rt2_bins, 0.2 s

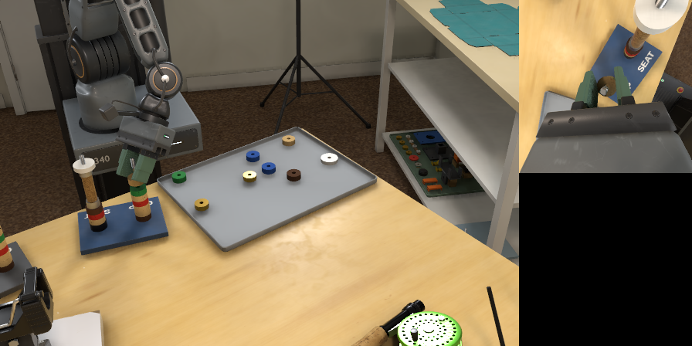R 422 -5 125, 39 -52 -76, -80 -60 0, 29. Base. Camera 1396 -92 729, -79 28 -55, 36 93 -4

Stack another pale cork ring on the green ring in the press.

0 128 128 121 128 128 128 141 128 128 128
